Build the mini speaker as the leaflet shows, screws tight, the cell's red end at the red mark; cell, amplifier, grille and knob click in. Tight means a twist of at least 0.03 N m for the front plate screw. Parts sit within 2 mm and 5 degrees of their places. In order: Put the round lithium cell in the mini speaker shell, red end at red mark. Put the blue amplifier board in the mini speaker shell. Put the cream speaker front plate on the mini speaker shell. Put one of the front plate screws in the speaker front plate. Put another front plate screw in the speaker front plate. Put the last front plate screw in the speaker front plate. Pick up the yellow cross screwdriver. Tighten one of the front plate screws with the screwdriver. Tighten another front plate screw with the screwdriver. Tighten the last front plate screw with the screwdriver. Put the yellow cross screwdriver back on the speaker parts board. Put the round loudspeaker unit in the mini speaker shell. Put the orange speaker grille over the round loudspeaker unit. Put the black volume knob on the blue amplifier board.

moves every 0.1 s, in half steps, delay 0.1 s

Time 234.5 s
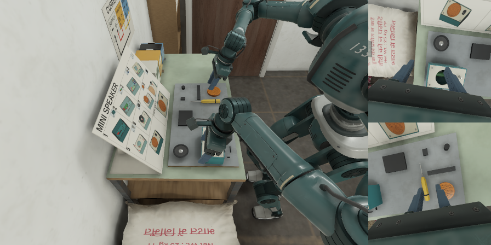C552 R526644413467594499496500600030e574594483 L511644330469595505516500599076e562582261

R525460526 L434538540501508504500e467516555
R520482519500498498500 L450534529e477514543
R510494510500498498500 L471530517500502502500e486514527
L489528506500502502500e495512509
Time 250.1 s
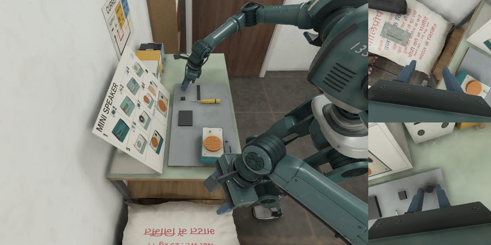C552 R495665431464593501505501600031e572601478 L519635289469595494479500598067e590579239

hold
hold
hold
R500496498
R503486493
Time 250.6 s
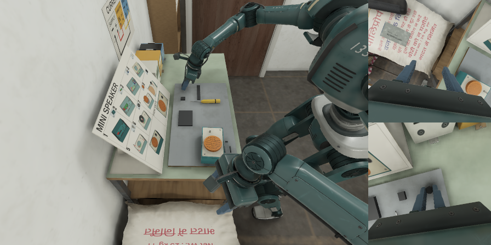C552 R495666431464593501504501600017e572601478 L519635289469595494479500598067e590579239

R505476483500496500500
R515474457500490500500
R524474431502482498500
R532472407502478498500
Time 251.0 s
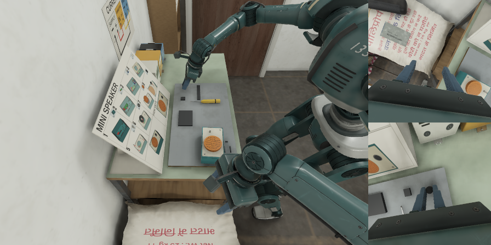C552 R497662426464593500501501600017e571600478 L519635289469595494479500598067e590579239

R538470396500476498500
R540464391500474498500e468490467
R538460394500472498500e465486463
R538460394500472498500e464488458
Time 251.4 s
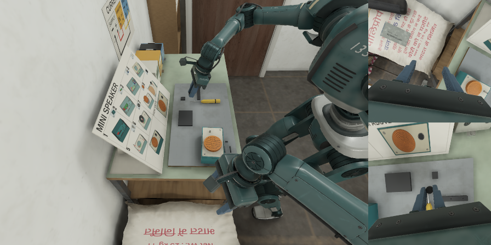C552 R506654403466594493481500598017e563598469 L519635289469595494479500598067e590579239

R540460391500474500500e463490450
R540462391498474500500e464490445
R539464389498472500500
R538474394498474500500
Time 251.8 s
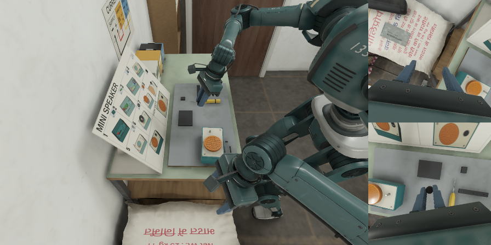C552 R514646383468594487464500593017e557596461 L519635289468595494479500598067e590579239

R537484398498476502500
R533500413498478502500
R526512430500482502500
R515522459500490500500
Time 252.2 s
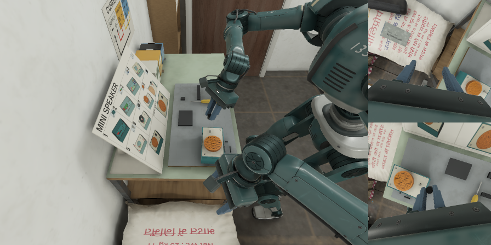C552 R523643360470593481446500584017e551597444 L520635289469595494479500598067e590579239

R507526481
R501518496498498500500
hold
R500500500
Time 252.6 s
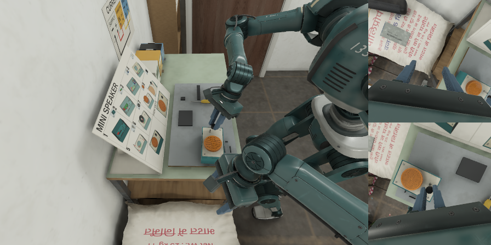C552 R525647356470593479443501582017e551599442 L519635289469595494479500598067e590579239

hold
R498500500
R491504495
R484508493
R487512494
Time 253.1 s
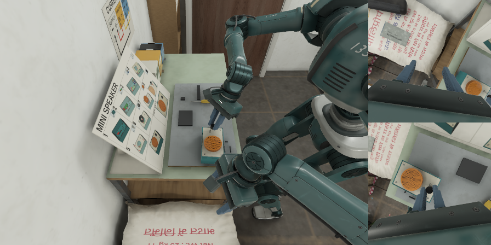C552 R524648355471593479443501582017e551599441 L520635289469595494479500598067e590579239

R493514497
R498516498
R500520500
R500522500
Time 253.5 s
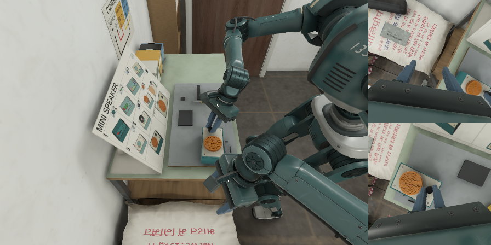C552 R522651354470593479443501582017e551601440 L519635289469595494479500598067e590579239

R500520500
hold
hold
R500508500501500496500
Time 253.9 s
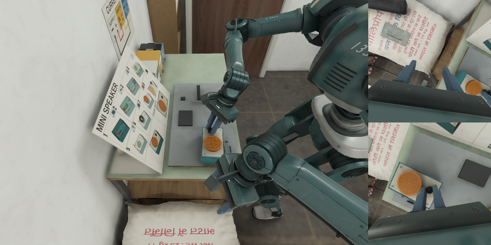C552 R522652354469593478443500582017e551601441 L520635289468595494479500598067e590579239

R500498500
R500496500
hold
hold
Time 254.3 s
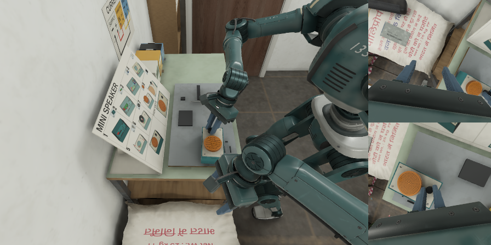C552 R522652354471593479443501582017e551601440 L519635289469595494479500598067e590579239

hold
R500498500500500500510
R500498500500500500508
hold
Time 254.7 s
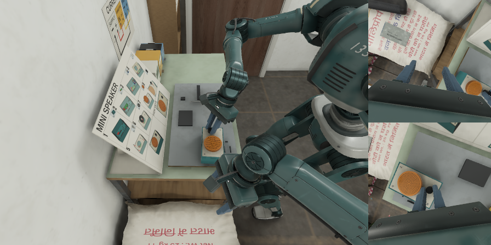C552 R522651354471593479443501582022e551601440 L519635289469595494479500598067e590579239

hold
R500498502
R501484504
R502470512500502500535
R507468541500510498500
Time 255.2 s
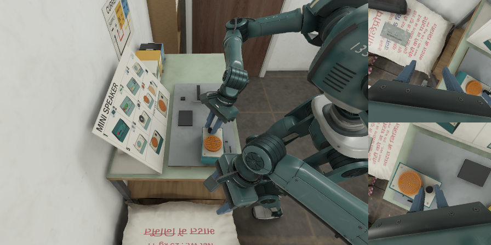C552 R522650355471593479443501582025e551600441 L519635289469595494479500598067e590579239

R513474573501518496500
R515476597501524496500
R519476608501528496500
R518476615501528496500e540478588
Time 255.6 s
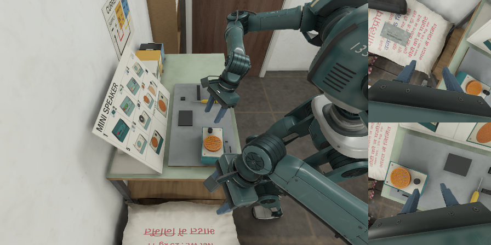C552 R524644368471594483453501588057e554597452 L519635289469595494479500598067e590579239

R518476615501528496500
R518476613503528495500
R520478614504528497500
R520480612502528498500
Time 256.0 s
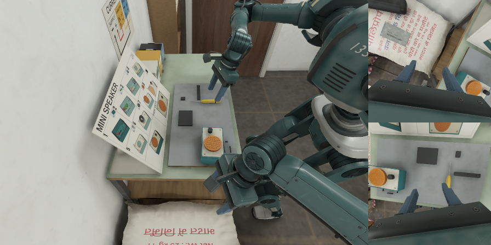C552 R528638396470595491475501597060e566592475 L519635289469595494479500598067e590579239

R519484608502528498500
R517490595502524498500
R512494577502518500500
R508498555502514500500
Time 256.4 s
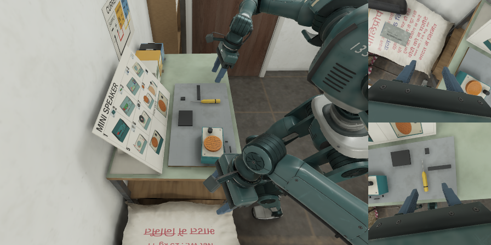C552 R531635417470595497493501600060e580590488 L519635289468595494479500598067e590579239

R507500537502510500500
R503500518
hold
hold
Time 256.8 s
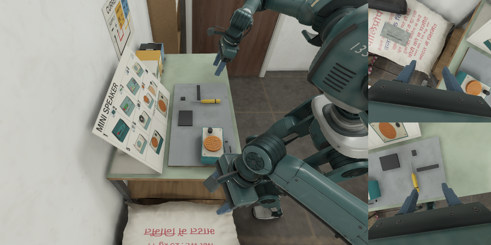C552 R532634424469595500499500600060e584589491 L520635289469595494479500598067e590579239

R500500500
hold
hold
hold
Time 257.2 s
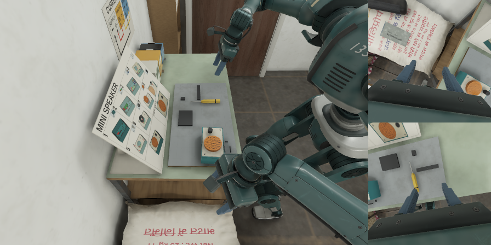C552 R532634424469595500499500600060e584589491 L519635289469595494479500598067e590579239

hold
hold
hold
hold
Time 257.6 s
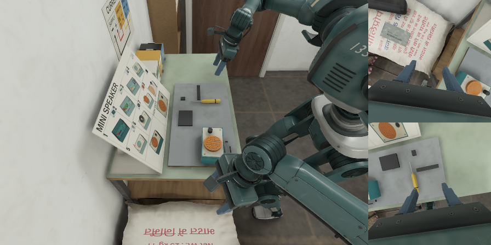C552 R532634424469595500499500600060e584589491 L519635289469595494479500598067e590579239

done
